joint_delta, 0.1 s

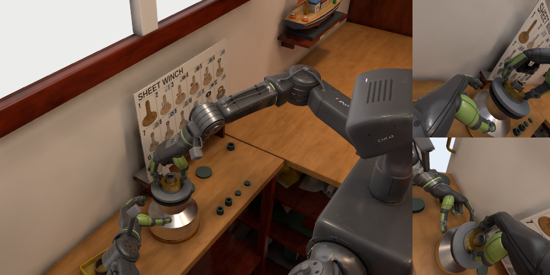R joints 99 20 -94 91 72 -63 47, 540 26 174, 0 -2 -100, 86 51 -1, 45, tips 16 14 124, 24 74 126, 6 73 125, -10 43 56, -22 42 51. L joints 55 51 -67 92 116 -24 23, 545 94 107, -11 -90 -42, -99 12 2, 88, tips 15 4 124, 24 -98 125, 6 -99 125, -10 -40 66, -22 -39 59. Torso joints 370. Base. Camera -53 669 979, 47 -64 -61, -81 -59 0

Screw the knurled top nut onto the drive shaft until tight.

R506491496508472474575485t504530493i499485497m500487496r500500500l500500500 L500500500500500500500501t500501500i500499500m500500500r500500500l501500500 B500500500
